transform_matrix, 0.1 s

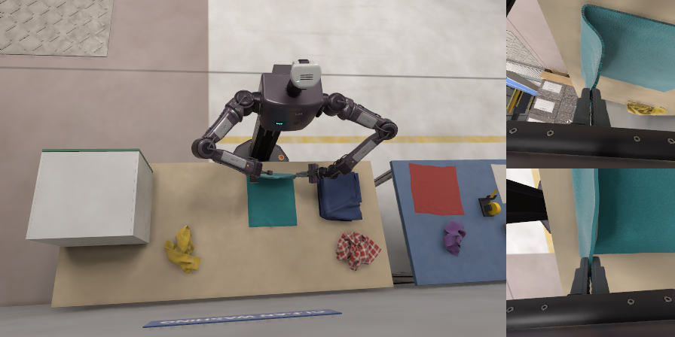R 303 -143 961, -19 9 -98, 98 0 -19, 3. L 309 124 969, -12 -79 -60, 98 -1 -19, 2. Base. Camera 862 -354 2686, -33 11 -94, 5 99 10
right matrix: 0.018 0.981 -0.194 0.303 0.996 0.001 0.094 -0.143 0.092 -0.195 -0.976 0.961; gripper: 0.003
left matrix: -0.142 0.982 -0.123 0.309 0.616 -0.010 -0.788 0.124 -0.775 -0.188 -0.603 0.969; gripper: 0.002
base: 0.000 0.000 0.000

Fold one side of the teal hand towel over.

right matrix: 0.026 0.961 -0.275 0.325 0.996 0.000 0.092 -0.144 0.089 -0.276 -0.957 0.942; gripper: 0.000
left matrix: -0.196 0.966 -0.167 0.331 0.636 -0.004 -0.771 0.121 -0.746 -0.258 -0.614 0.949; gripper: 0.000
